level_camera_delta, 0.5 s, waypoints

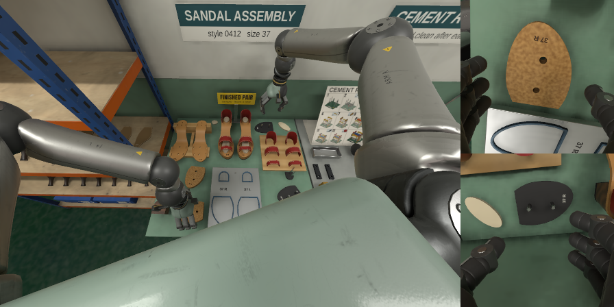R 215 556 618, 0 100 -1, -100 0 3, 66, tips 0 -43 145, 23 40 146, 0 40 146, -23 40 146. L -165 646 130, -1 100 -1, -13 0 99, 99, tips 0 59 145, 23 -57 147, 0 -57 147, -23 -57 147. Base. Head -19 58. Camera 704, 0 85 53, 100 0 0

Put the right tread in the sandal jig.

R495594500501500501499t500500500i500500500m500500500r500500500 L501499499500500500501t500500501i500500500m500500500r500500500 B500500500
